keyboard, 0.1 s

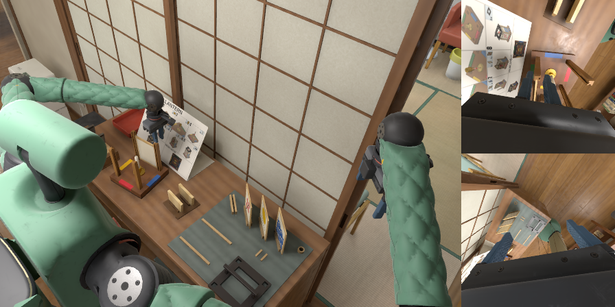R 373 712 570, 0 100 0, 9 0 -100, 110. L -281 1128 1197, 0 100 1, -65 1 -76, 22. Camera 1392, 3 71 70, 100 -4 0

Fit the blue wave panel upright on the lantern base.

L> d20 f1 s14 e2
